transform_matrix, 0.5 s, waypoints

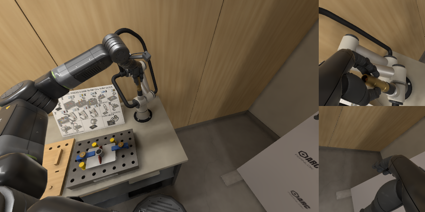R 348 -422 434, 0 0 -100, 99 -17 0, 96, tips 15 -12 123, 21 106 124, 4 106 125, -13 107 122, -28 104 102. L 561 232 386, 3 -1 -100, -100 -1 -3, 19, tips 14 -29 124, 25 -61 126, 6 -65 126, -10 -43 56, -22 -42 51. Base. Head 12 44. Camera 72 16 711, 70 15 -70, 21 -98 0
right matrix: 0.171 0.985 -0.001 0.348 0.985 -0.171 0.002 -0.422 0.002 -0.002 -1.000 0.434; gripper: 0.096; thumb: 0.015 -0.012 0.123; index: 0.021 0.106 0.124; middle: 0.004 0.106 0.125; ring: -0.013 0.107 0.122; little: -0.028 0.104 0.102
left matrix: 0.012 -0.999 0.030 0.561 -1.000 -0.013 -0.008 0.232 0.008 -0.030 -1.000 0.386; gripper: 0.019; thumb: 0.014 -0.029 0.124; index: 0.025 -0.061 0.126; middle: 0.006 -0.065 0.126; ring: -0.010 -0.043 0.056; little: -0.022 -0.042 0.051
base: 0.000 0.000 0.000
head: 0.209 0.767

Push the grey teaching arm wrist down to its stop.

right matrix: 0.171 0.985 -0.001 0.348 0.985 -0.171 0.001 -0.423 0.001 -0.002 -1.000 0.434
left matrix: -0.075 -0.993 -0.088 0.572 -0.982 0.089 -0.167 0.252 0.173 0.074 -0.982 0.432; gripper: 0.033; thumb: 0.015 -0.023 0.124; index: 0.024 -0.072 0.125; middle: 0.007 -0.070 0.125; ring: -0.010 -0.041 0.063; little: -0.021 -0.039 0.058
